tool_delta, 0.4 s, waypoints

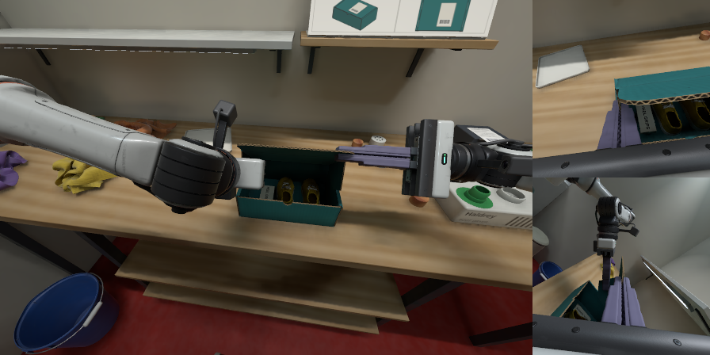R 141 195 281, -99 0 13, 9 -73 68, 2. L -54 289 348, 10 63 77, 99 -1 -12, 2. Base. Head 8 42. Camera 1210, 0 67 74, 100 0 0

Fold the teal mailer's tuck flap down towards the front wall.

R500500500500500500498 L500500501500500499520 B500500500
